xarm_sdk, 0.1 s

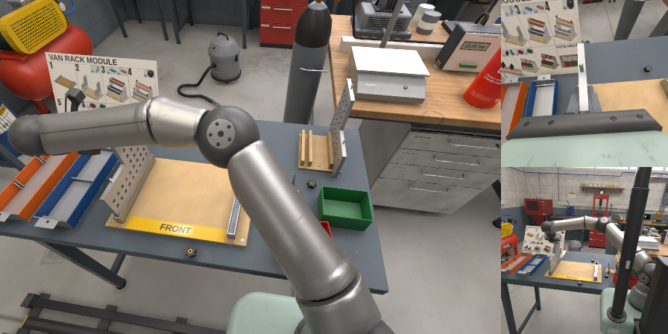R 436 595 214, 73 0 -68, 0 -100 0, 12. Base. Camera 8 161 682, 62 9 -78, 14 -99 0
arm.set_servo_cartesian([436.3, 595.1, 213.8, 180.0, -46.8, -0.2])
arm.set_gripper_position(92)
base.move(0.0, 0.0, 0.0)

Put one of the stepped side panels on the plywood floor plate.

arm.set_servo_cartesian([435.1, 594.4, 205.3, 179.9, -46.8, -0.1])
arm.set_gripper_position(2)
